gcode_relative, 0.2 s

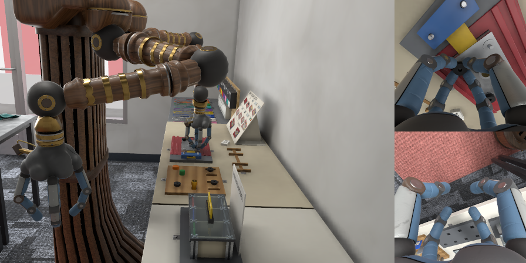R 48 -720 198, 0 0 -100, 94 34 0, 60, tips 0 -40 179, 40 0 179, 0 40 179, -40 0 179. L 439 228 55, 0 0 -100, -99 -11 0, 22, tips 0 20 179, 21 -1 178, -1 -21 179, -20 1 178. Base. Camera 349 -1459 644, 5 96 -29, 100 -3 5

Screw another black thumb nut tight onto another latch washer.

T1 G91 G1 X0.0 Y0.0 Z0.0 A0.0 B0.0 C0.0 S59.7
T2 G91 G1 X0.1 Y0.4 Z-0.9 A0.0 B0.1 C-23.3 S6.6
T2 M100 (thumb) 0.0 -0.9 -0.6
T2 M100 (ring) -1.0 -0.3 1.0
